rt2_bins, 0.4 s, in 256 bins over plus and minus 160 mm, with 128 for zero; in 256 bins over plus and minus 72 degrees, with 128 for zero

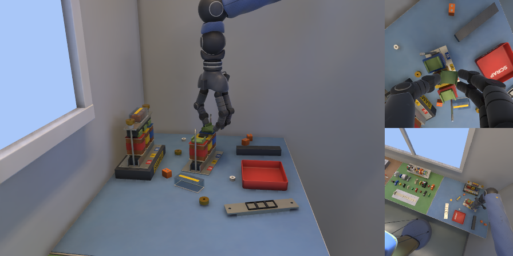R 706 -645 994, 0 0 -100, -84 54 0, 35, tips 0 -29 176, 15 29 177, -15 28 178. Base. Camera 562 317 1322, 20 -92 -34, -98 -21 -1

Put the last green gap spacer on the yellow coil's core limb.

0 143 131 124 128 128 155 222 128 129 128 128 127 129 128 127 128 128 128 128
